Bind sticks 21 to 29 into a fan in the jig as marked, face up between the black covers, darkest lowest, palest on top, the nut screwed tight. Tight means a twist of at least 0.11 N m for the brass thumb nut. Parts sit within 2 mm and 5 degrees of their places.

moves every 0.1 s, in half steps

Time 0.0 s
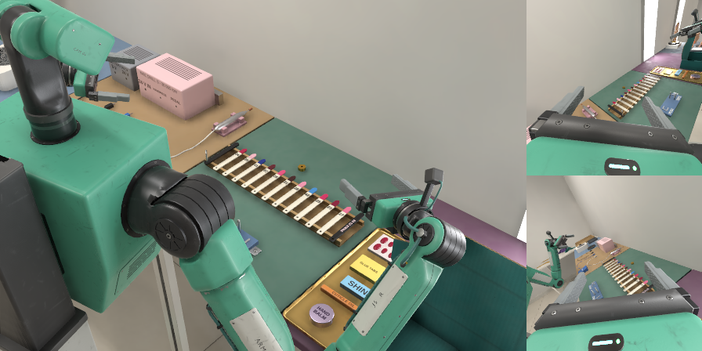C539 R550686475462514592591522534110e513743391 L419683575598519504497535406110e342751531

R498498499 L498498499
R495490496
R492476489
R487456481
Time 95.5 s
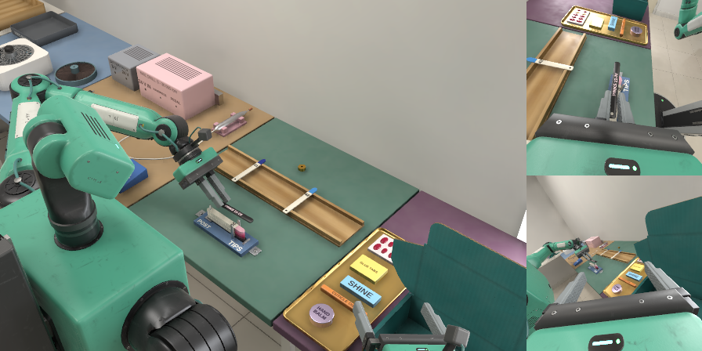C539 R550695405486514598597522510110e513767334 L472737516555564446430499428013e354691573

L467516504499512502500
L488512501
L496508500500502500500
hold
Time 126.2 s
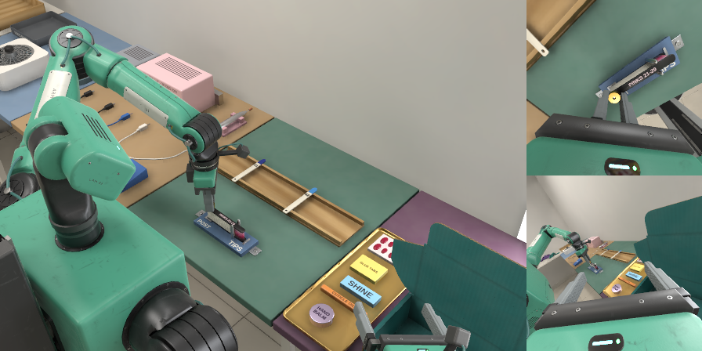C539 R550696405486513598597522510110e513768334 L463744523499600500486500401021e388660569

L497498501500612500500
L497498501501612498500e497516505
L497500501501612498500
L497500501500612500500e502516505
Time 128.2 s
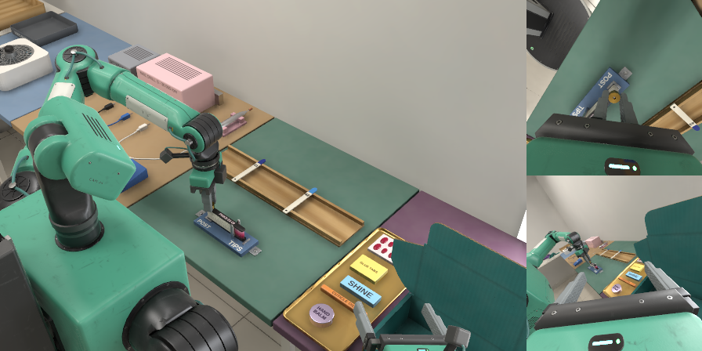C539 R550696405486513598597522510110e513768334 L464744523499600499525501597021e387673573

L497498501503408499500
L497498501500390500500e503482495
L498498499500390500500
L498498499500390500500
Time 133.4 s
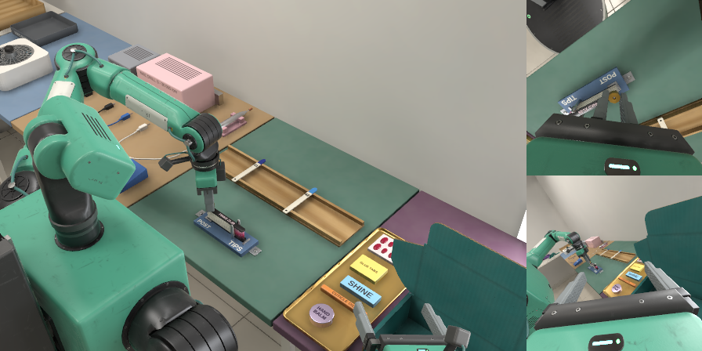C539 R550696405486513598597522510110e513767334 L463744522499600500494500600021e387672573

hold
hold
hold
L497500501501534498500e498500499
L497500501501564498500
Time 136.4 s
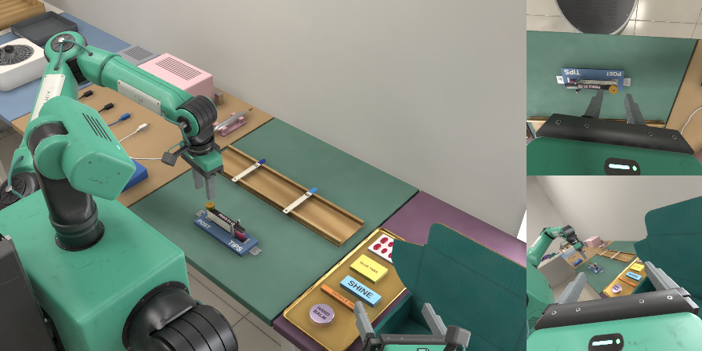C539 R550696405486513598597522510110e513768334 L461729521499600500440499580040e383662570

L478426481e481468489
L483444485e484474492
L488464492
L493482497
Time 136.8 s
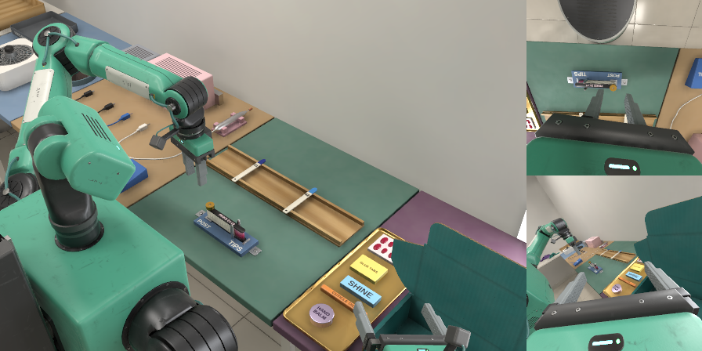C539 R550695405486513598597522510110e513767334 L458717518499600500440499580040e380656568

hold
L498500499
hold
hold
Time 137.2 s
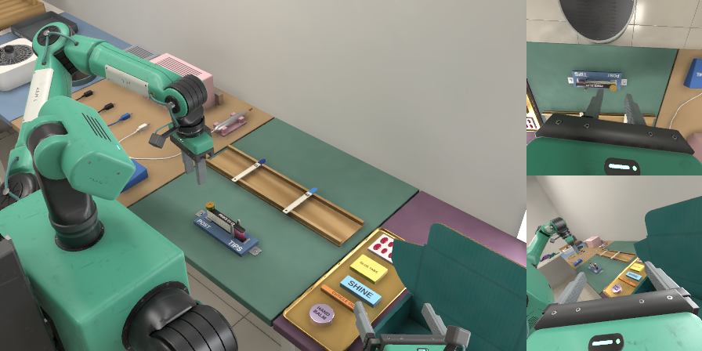C539 R550696405486514598597522510110e513767334 L458716517499600500440499580040e380656568

hold
hold
hold
hold
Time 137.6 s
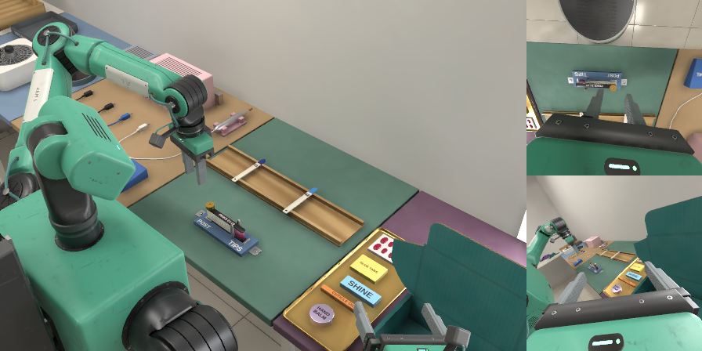C539 R550696405486514598597522510110e513767334 L458716517499600500440499580040e380656568

done
